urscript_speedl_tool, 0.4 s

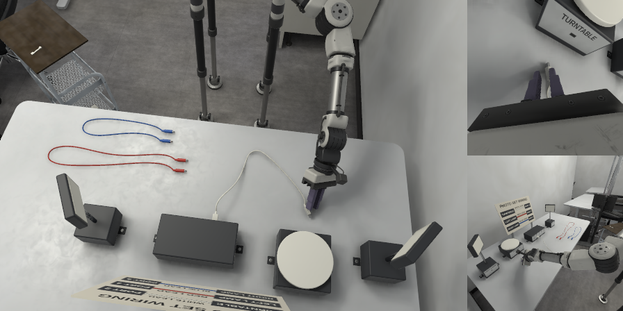R 263 1064 365, -18 72 -67, -81 -50 -31, 17. Base. Camera 1089, 1 89 45, 100 -1 0

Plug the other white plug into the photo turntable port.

speedl(in_tool([0.006, 0.005, 0.008, 0.01, 0.01, -0.02]), a=5)
rq_move(216)
set_base([0.000, 0.000, 0.000])
